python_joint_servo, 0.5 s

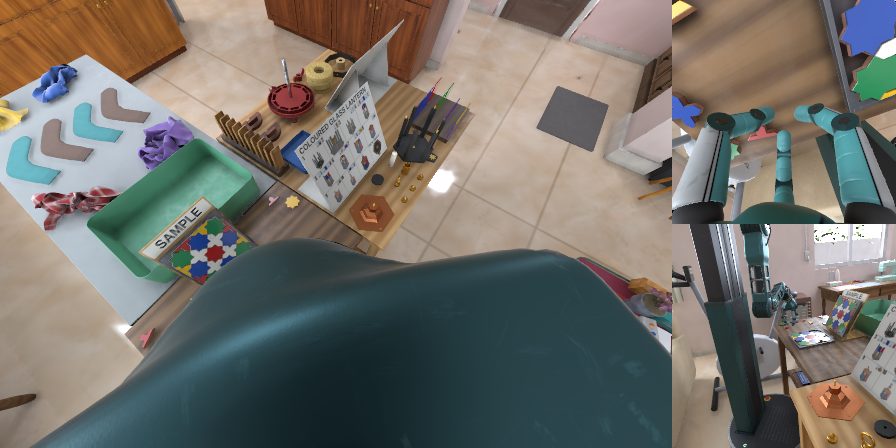R joints -87 -11 118 -16 -70 -157, 127 291 55, 1 0 -100, -45 -89 0, 29, tips 0 -22 152, 20 12 152, -20 11 152. Torso joints 709. Base. Camera 84 -24 820, 37 -16 -91, -40 -92 0
arm.servo_j([-1.515, -0.194, 2.065, -0.284, -1.229, -2.733])
arm.gripper.move(0.029)
arm.move_thumb(0.000, -0.022, 0.152)
arm.move_index(0.020, 0.012, 0.152)
arm.move_middle(-0.020, 0.011, 0.152)
torso.move(0.709)
base.move(0.000, 0.000, 0.000)

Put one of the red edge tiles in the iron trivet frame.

arm.servo_j([-1.656, -0.124, 1.950, -0.212, -1.158, -2.815])
arm.gripper.move(0.030)
arm.move_thumb(0.000, -0.023, 0.152)
arm.move_index(0.020, 0.011, 0.152)
arm.move_middle(-0.020, 0.012, 0.153)
